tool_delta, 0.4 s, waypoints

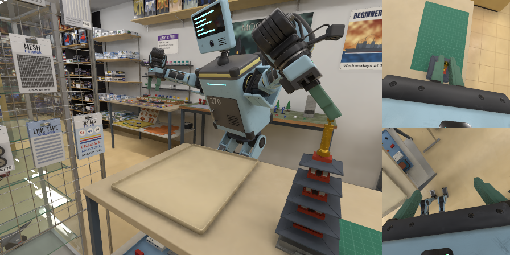R -238 72 1241, -14 98 -11, -58 1 81, 110. L 286 60 386, 53 77 -37, -57 0 -82, 11. Base. Camera 386, 1 25 97, 100 -3 0

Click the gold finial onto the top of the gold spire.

R500500500 L502500498500500500489 B500500500
